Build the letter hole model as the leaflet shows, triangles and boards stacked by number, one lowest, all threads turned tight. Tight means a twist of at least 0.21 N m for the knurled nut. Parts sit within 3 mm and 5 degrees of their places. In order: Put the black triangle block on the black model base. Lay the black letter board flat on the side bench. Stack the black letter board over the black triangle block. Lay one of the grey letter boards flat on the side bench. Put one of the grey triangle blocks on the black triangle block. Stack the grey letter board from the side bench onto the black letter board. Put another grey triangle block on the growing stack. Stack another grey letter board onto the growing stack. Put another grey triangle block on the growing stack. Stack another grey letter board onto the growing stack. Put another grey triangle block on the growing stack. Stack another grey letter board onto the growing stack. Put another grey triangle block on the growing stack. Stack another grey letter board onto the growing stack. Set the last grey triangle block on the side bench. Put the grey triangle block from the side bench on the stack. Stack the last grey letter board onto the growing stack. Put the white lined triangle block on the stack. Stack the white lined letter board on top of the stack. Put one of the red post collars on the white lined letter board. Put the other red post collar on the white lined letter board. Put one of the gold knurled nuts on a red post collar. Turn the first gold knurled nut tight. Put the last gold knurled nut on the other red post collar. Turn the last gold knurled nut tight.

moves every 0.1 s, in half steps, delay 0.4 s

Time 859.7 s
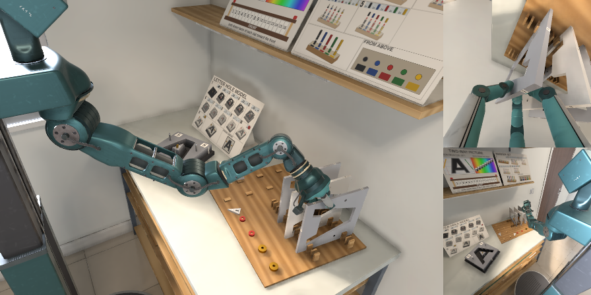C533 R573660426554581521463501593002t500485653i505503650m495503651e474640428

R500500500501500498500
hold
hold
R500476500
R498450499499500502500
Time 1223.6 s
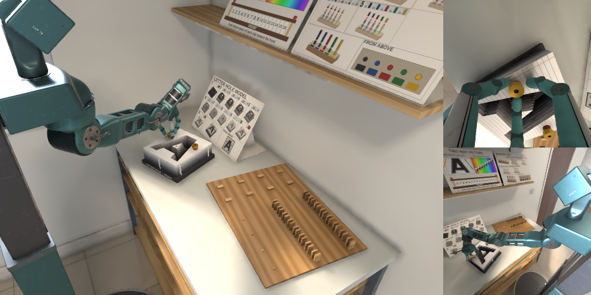C533 R437688571500600500598500482035t500474652i522513653m477513653e429632507

Rt500506497i492495496m509495496
Rt500520490i476486484m524486484
Rt500532481i465479470m536479470
Rt500534479i462478466m538478466
R500498500500514500500
R500498500500540500500i463478468
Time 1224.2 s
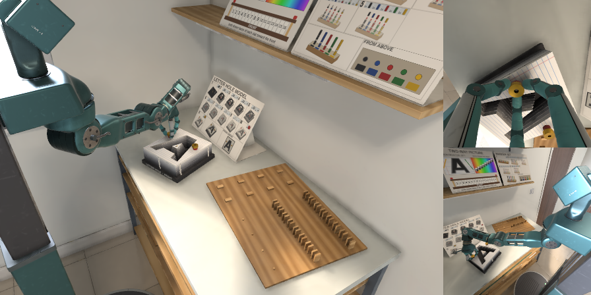C533 R437688571500600500598500481025t500478653i517510653m483510654e429632507

R498498499500564500500i464479468
R498498499500578500500i465479469
R498498499500584500500
R498498499502586501500
R497498501501586498500
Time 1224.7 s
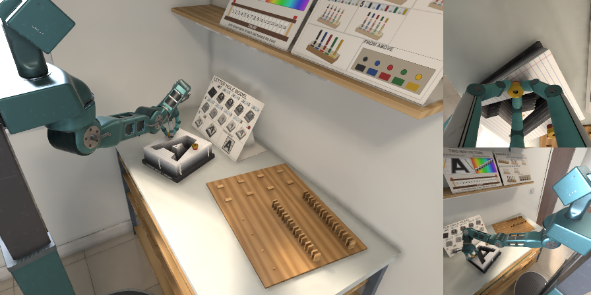C533 R437688571500600500595500468020t500479652i514508651m484509652e428637505

R499498502501586498500
R499498502500580500500
R498496503500572500500t500534478i465479469m537477467
R499496504501552498500i465479469m537477467
R499496504501526498500i465479469m537477467
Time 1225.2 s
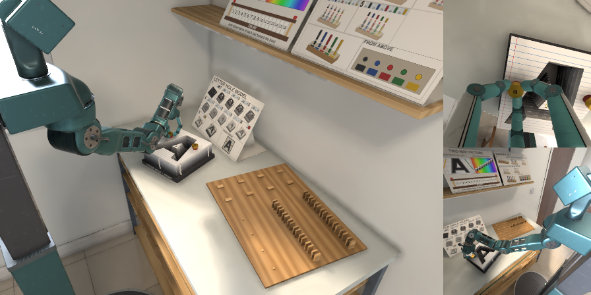C533 R437688571500600500547500412020t500479652i514508651m484509652e423653498

Rt500533479i465478469m537477467
Ri465478469m537477467
Ri465478469m537476467
Rt500518491i480488487m521486486
Rt500501500i499500500m501500500
